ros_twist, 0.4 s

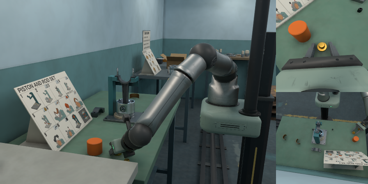R 446 434 797, 56 -56 -61, -71 -70 0, 46. Camera 128 1315 1269, 25 -94 -24, -96 -26 1

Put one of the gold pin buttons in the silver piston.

twist: {linear: {x: 0.002, y: -0.001, z: -0.001}, angular: {x: 0.00, y: 0.00, z: 0.00}}
gripper: {position: 0.006}
